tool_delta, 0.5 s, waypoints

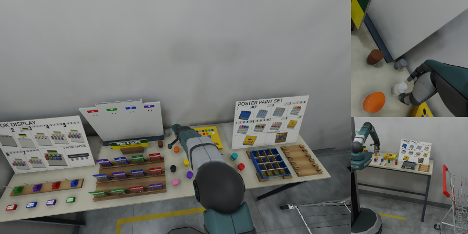R 19 764 457, 16 99 6, -38 0 93, 24, tips 15 20 124, 15 75 125, 6 44 74. Base. Head 83 52. Camera 825, 0 78 62, 100 0 0

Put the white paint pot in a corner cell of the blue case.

R503500516500500500499t500499500i500500500m500500500 B500500500
